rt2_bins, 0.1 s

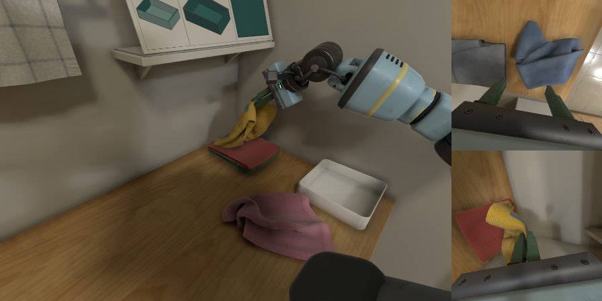R 575 -562 213, 79 1 -62, 62 0 79, 5. L 415 450 205, 1 -1 -100, -100 0 -1, 78. Base. Head -45 32. Camera 209 -63 424, 60 -60 -53, -71 -71 0

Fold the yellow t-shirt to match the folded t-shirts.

0 124 133 140 128 133 128 242 128 128 128 128 128 128 73 128 128 128 128 128
